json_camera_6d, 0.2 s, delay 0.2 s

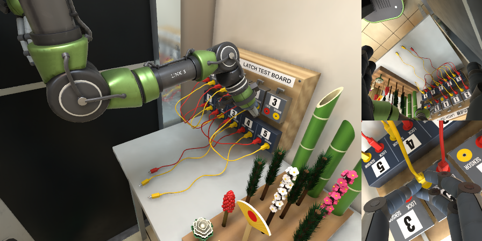R 239 -48 683, 52 23 82, -30 -86 42, 0, tips 0 -9 144, 12 11 146, -12 -3 142. L -343 -201 557, 21 75 62, 21 -66 72, 126, tips 0 75 145, 12 -74 147, -12 -74 147. Base. Camera 1370, 0 -83 -56
{"right": {"position": [0.239, -0.048, 0.683], "rotation": [-0.800, 0.465, 0.379, -0.296, -0.856, 0.424], "gripper": 0.000, "thumb": [0.000, -0.009, 0.144], "index": [0.012, 0.011, 0.146], "middle": [-0.012, -0.003, 0.142]}, "left": {"position": [-0.343, -0.201, 0.557], "rotation": [-0.955, 0.020, 0.297, 0.211, -0.656, 0.725], "gripper": 0.126, "thumb": [0.000, 0.075, 0.145], "index": [0.012, -0.074, 0.147], "middle": [-0.012, -0.074, 0.147]}, "base": [0.000, 0.000, 0.000]}

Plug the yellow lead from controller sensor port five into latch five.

{"right": {"position": [0.258, -0.054, 0.693], "rotation": [-0.800, 0.465, 0.379, -0.297, -0.856, 0.424], "gripper": 0.000, "thumb": [0.000, 0.009, 0.134], "index": [0.012, -0.012, 0.134], "middle": [-0.012, -0.010, 0.137]}, "left": {"position": [-0.344, -0.200, 0.556], "rotation": [-0.955, 0.020, 0.297, 0.211, -0.656, 0.725], "gripper": 0.126, "thumb": [0.000, 0.075, 0.145], "index": [0.012, -0.074, 0.147], "middle": [-0.012, -0.074, 0.147]}, "base": [0.000, 0.000, 0.000]}
